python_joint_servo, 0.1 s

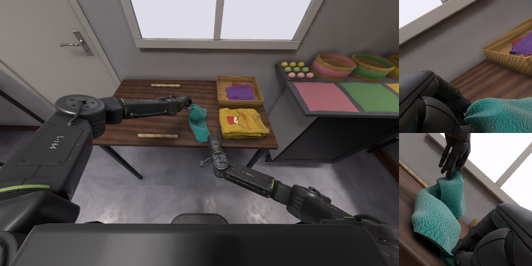R joints 22 28 -68 97 -49 -54 92, 522 -54 778, 64 8 -77, 76 9 64, 0, tips 12 37 104, 19 41 105, 4 36 103, -11 39 102, -23 40 92. L joints 82 22 -114 70 18 -24 105, 690 54 861, 28 -29 -92, -94 12 -32, 7, tips 14 -29 104, 18 -50 107, 3 -47 105, -11 -41 103, -23 -42 92. Torso joints 723. Base. Head 0 54. Camera 127 0 1383, 59 0 -81, 0 -100 0
right.servo_j([0.388, 0.490, -1.187, 1.689, -0.861, -0.939, 1.612])
right.gripper.move(0.000)
right.move_thumb(0.012, 0.037, 0.104)
right.move_index(0.019, 0.041, 0.105)
right.move_middle(0.004, 0.036, 0.103)
right.move_ring(-0.011, 0.039, 0.102)
right.move_little(-0.023, 0.040, 0.092)
left.servo_j([1.425, 0.388, -1.997, 1.218, 0.314, -0.420, 1.827])
left.gripper.move(0.007)
left.move_thumb(0.014, -0.029, 0.104)
left.move_index(0.018, -0.050, 0.107)
left.move_middle(0.003, -0.047, 0.105)
left.move_ring(-0.011, -0.041, 0.103)
left.move_little(-0.023, -0.042, 0.092)
torso.move(0.723)
base.move(0.000, 0.000, 0.000)
head.move(0.002, 0.941)

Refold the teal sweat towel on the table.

right.servo_j([0.382, 0.482, -1.188, 1.665, -0.881, -0.929, 1.632])
right.move_thumb(0.015, 0.057, 0.095)
right.move_index(0.015, 0.027, 0.098)
right.move_middle(0.004, 0.035, 0.102)
left.servo_j([1.424, 0.387, -1.997, 1.217, 0.313, -0.420, 1.827])
left.gripper.move(0.000)
left.move_thumb(0.015, -0.050, 0.095)
left.move_index(0.017, -0.034, 0.100)
left.move_middle(0.004, -0.042, 0.103)
head.move(0.004, 0.940)
